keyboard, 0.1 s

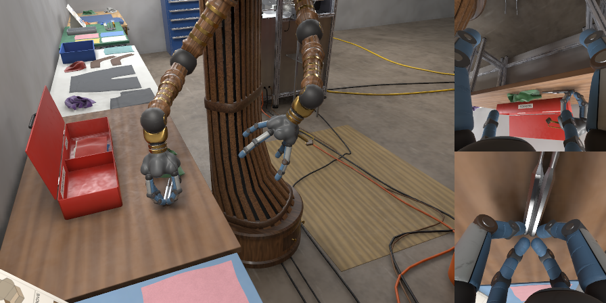R -235 724 912, 5 98 -20, 84 -15 -53, 20, tips 0 -24 176, 21 7 175, 0 15 172, -14 0 172. L 109 656 1085, -57 82 7, 48 40 -78, 195, tips 0 109 179, 110 0 179, 0 -110 179, -110 0 179. Base. Camera 1599, -2 51 86, 100 3 0

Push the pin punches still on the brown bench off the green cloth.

R> d4 s7 x14
